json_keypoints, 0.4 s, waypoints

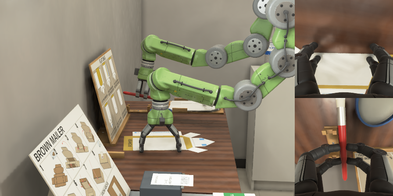R 615 -311 78, 17 1 -99, 0 100 1, 8, tips 18 -13 129, 18 11 130, -18 12 130, -18 -12 130. L 491 180 14, 0 -1 -100, 99 14 0, 120, tips 19 68 147, 18 -68 147, -18 -68 146, -18 68 146. Base. Camera 359 1881 617, 10 -97 -24, -99 -10 0
{"right": {"points": [594.8, -311.8, 196.2, 615.4, -324.9, 77.9, 615.2, -296.9, 78.1], "thumb": [18.4, -13.0, 129.3], "index": [18.4, 11.0, 129.8], "middle": [-18.4, 11.6, 130.0], "ring": [-18.4, -12.2, 130.0]}, "left": {"points": [490.6, 180.3, 134.3, 560.3, 189.1, 14.3, 421.1, 170.0, 14.3], "thumb": [18.7, 68.0, 146.8], "index": [18.4, -68.5, 146.6], "middle": [-18.4, -68.1, 146.4], "ring": [-18.4, 67.8, 146.4]}, "base": [0.0, 0.0, 0.000]}

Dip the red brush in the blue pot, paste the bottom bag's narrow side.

{"right": {"points": [633.3, -350.7, 157.5, 633.4, -360.4, 37.4, 633.3, -340.4, 37.5], "thumb": [18.4, -4.5, 124.6], "index": [18.4, -3.9, 120.7], "middle": [-18.4, -4.2, 120.3], "ring": [-18.4, 4.2, 120.5]}, "left": {"points": [489.7, 180.4, 130.8, 558.9, 190.2, 10.6, 419.9, 169.6, 11.0], "thumb": [18.9, 68.3, 147.0], "index": [18.4, -68.4, 146.6], "middle": [-18.4, -63.8, 147.6], "ring": [-18.4, 65.5, 147.2]}}
